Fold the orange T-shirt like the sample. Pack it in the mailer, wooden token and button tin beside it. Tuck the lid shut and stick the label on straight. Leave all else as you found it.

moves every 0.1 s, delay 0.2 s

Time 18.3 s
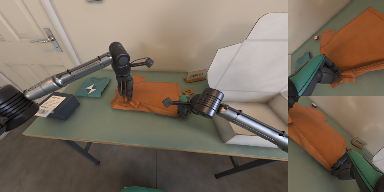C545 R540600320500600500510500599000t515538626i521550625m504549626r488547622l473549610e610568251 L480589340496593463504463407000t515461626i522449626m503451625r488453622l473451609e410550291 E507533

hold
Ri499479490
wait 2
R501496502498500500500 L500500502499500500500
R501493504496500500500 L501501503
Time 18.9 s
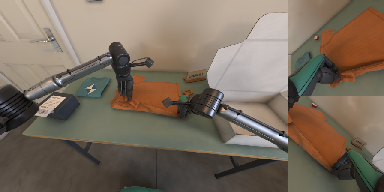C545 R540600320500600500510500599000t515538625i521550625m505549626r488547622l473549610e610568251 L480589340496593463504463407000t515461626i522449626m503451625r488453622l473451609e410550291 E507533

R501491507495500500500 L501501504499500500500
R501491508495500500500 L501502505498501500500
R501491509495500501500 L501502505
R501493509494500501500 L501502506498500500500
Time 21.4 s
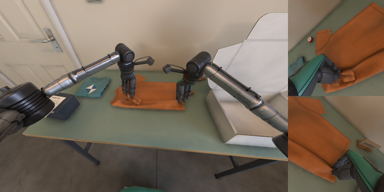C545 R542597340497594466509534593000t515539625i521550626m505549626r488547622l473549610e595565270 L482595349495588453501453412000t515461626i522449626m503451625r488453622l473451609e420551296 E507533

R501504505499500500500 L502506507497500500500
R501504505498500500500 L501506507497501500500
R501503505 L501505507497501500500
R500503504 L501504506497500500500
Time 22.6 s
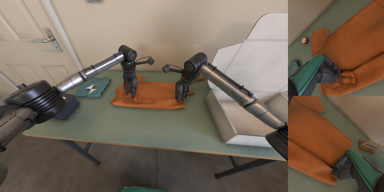C545 R542600343497593463509537592000t515539625i521551626m505550626r487548622l473550610e592564271 L483599354495584446500446416000t515460625i522448626m503451625r487452622l473450610e427551298 E507533

Rt500483500i499518500r500518501l500515500 Lt500521500i499482500m501480501r500482499l501483499
Rt500482501i499516500m500512500r500511500l501509499 Lt500520500i500484499m501484500r501490499
Rt500492500i500507499m500505500l501507499 Lt500508499i500493499m501492500r501495499l501495499
Rt500498500i500503500 Lt500501499i500495499
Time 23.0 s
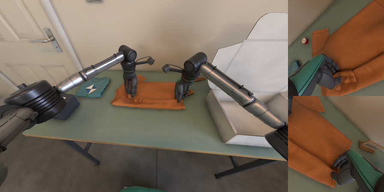C545 R542600344497593463509537592027t515526624i521568625m504567625r487569622l471568610e592564272 L483599354495584446500446416031t515478625i521432626m504430625r487430622l472429609e427551298 E507533

R500500500499500500500t500501500 Lt500499500r500499500
Li500497500
Li501497501
R500500501 L500500501
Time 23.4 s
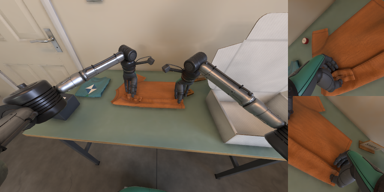C545 R542600344497593463509538592030t515524624i521570625m504569625r487570622l472572609e592564272 L483599354495584446500446416035t515479624i521429624m504428625r487428622l472425609e427551298 E507533

R501500503 L500499503m500499501
R501499504501500500500 L500499504501501500500m500499501
R501497505502500500500 L501498505502500500500
R500495505504500500500 L501496505503500500500i500498501
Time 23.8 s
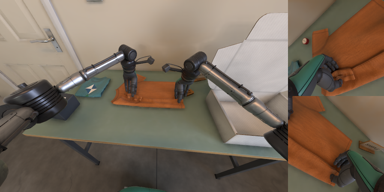C545 R542600345497593463509537592030t515524624i521569625m504569625r487570622l472572609e592564272 L483598355495584446500446416036t515479624i521428625m504428626r487428622l472425609e428551298 E507533

R500492505505500500500i500499500 L501493506504500500500
R500490505506500499500i500499500e504495500 L500491506506500499500i500501500m500501499
R499488506507500499500e504494500 L501488507507500499500
R497486506508500499500 L501487507508500499500i499502499
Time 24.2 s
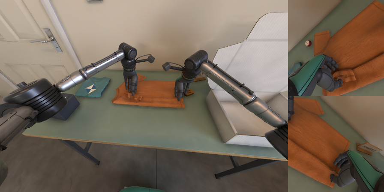C546 R542597347497595469509531595030t515524624i521569625m504569625r487570622l472572609e592563272 L483596358495587451500451413037t515479624i522426626m504428626r487428622l472425609e427550298 E507533

R497484506509500499500 L501485507510500499500
R497483507510500499500 L500484506511500499500i500501500
R497484506509500499500 L500483505511500499500
R498489503506500500500 L500489502507500499500
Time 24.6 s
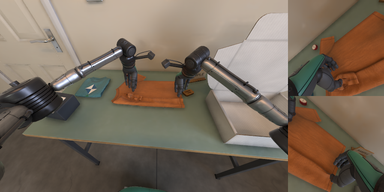C545 R541591350499598481510519598030t515524624i521569625m504569625r487570622l472572609e594562272 L483591361496593464499463407035t515479624i521428625m504428625r487428622l472425609e424549298 E507533

hold
hold
hold
L499500497503501500500t500503500i500497500m500496500r500497500l500497500
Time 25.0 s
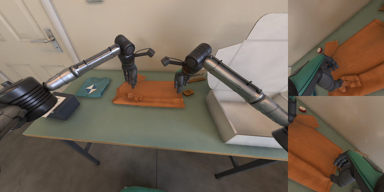C545 R541588351498599486510514599030t515524624i521569625m504569625r487570622l472572609e594561272 L483588362497595469499469405035t515479624i521428625m504428625r487428622l472425609e422548297 E507533

R500500500 L499500493507503499500t500508500i500491500m500491500r500491500l500492500
L499500490509504499500t500514500i500486500m500486500r500487500l500487500e480501492
L499499489510504498500t500517500i500483500m500484500r500485500l501488500
L499500489510504498500m500488500r500488500l501492499
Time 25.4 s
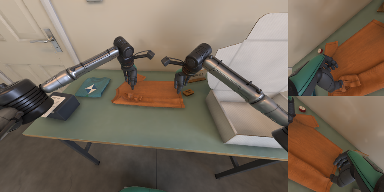C545 R541588351498599486510514599030t515524624i521569625m504569625r487570622l472572609e594561272 L483588360497597477496477403050t515486624i521420626m504420625r487420622l472417609e417549295 E507533

L499501489511504498500
L498501489512505498500l500497499
L498501489512505498500
L499502489512505498500
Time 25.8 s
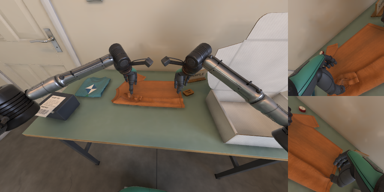C546 R541588351498599486510514599030t515524624i521569625m504569625r487570622l472572609e594561272 L483588357499600494489494401075t515498624i521408626m504408625r487408622l473411609e409550290 E507533

L499502490513505498500
L499504490514506498500
L500506490514506499500
L501510490513506500500
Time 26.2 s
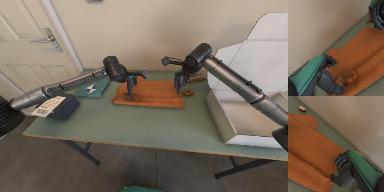C545 R541588351498599486510514599030t515524624i521569625m504569625r487570622l472572609e594561272 L482589353501599513482513403075t515498624i521408626m504408625r487408622l472407608e401553284 E507533

L501513492512506500500
L501514498509505499500
L501514504
L501511510502501500500
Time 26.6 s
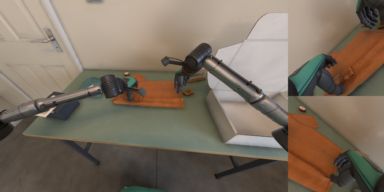C545 R541588351498599486510514599030t515524624i521569625m504569625r487570622l472572609e594561272 L483594351503596529474529408075t515498624i521408626m504408625r487408622l472407608e396556279 E507533

L502506513
L502502514e506498506
L501500514
L501500513
